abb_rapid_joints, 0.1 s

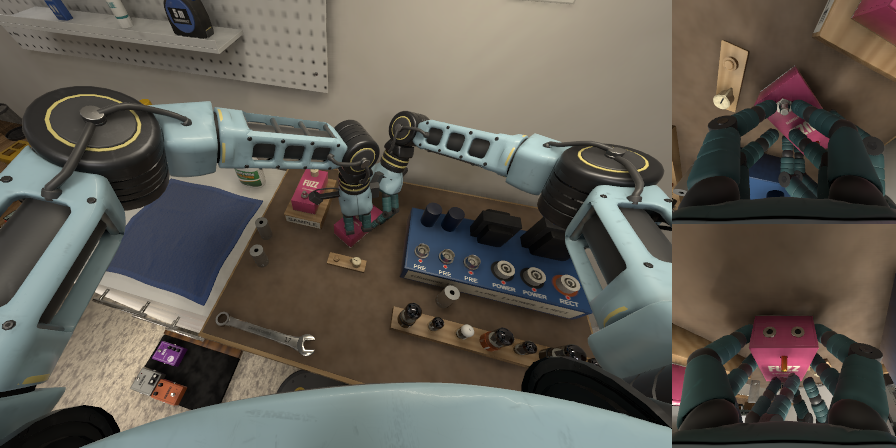R joints 81 32 -98 68 -65 78 -9, 504 -123 31, -29 35 -89, -77 -63 0, 54, tips 19 -35 131, 19 35 131, -19 35 131, -19 -35 131. L joints 99 -2 -115 75 -72 64 74, 457 -83 59, 0 -8 -100, 100 4 0, 14, tips 19 15 131, 19 -15 131, -19 -14 131, -19 13 131. Torso joints 644. Base. Camera 125 -7 550, 56 -5 -83, -9 -100 0
T_ROB_R: MoveAbsJ [80.8,31.7,-97.8,68.2,-65.1,77.7,-8.6], vmax, fine, tool0;
T_ROB_R: g_MoveTo 54.2;
T_ROB_R: Set_thumb [18.6,-35.2,130.5];
T_ROB_R: Set_index [18.6,35.2,131.1];
T_ROB_R: Set_middle [-18.6,35.0,131.0];
T_ROB_R: Set_ring [-18.6,-35.5,131.1];
T_ROB_L: MoveAbsJ [99.3,-2.2,-114.6,75.2,-72.2,64.4,73.8], vmax, fine, tool0;
T_ROB_L: g_MoveTo 13.7;
T_ROB_L: Set_thumb [18.9,14.9,131.4];
T_ROB_L: Set_index [18.6,-15.0,131.4];
T_ROB_L: Set_middle [-18.6,-13.5,131.2];
T_ROB_L: Set_ring [-18.6,13.4,131.3];
Set_torso [643.9];
Set_base [0.0,0.0,0.0];

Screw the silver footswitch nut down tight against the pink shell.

T_ROB_R: MoveAbsJ [80.7,31.7,-97.8,68.2,-65.1,77.7,-8.6], vmax, fine, tool0;
T_ROB_R: g_MoveTo 38.9;
T_ROB_R: Set_thumb [18.6,-21.1,128.5];
T_ROB_R: Set_index [18.6,12.3,126.1];
T_ROB_R: Set_middle [-18.6,12.1,126.0];
T_ROB_R: Set_ring [-18.6,-13.3,127.0];
T_ROB_L: MoveAbsJ [96.4,-1.0,-111.2,75.1,-73.5,68.3,36.5], vmax, fine, tool0;
T_ROB_L: g_MoveTo 0.0;
T_ROB_L: Set_thumb [17.9,12.1,131.4];
T_ROB_L: Set_index [18.6,-12.7,130.4];
T_ROB_L: Set_middle [-18.6,-13.2,131.2];
T_ROB_L: Set_ring [-18.6,13.0,131.2];
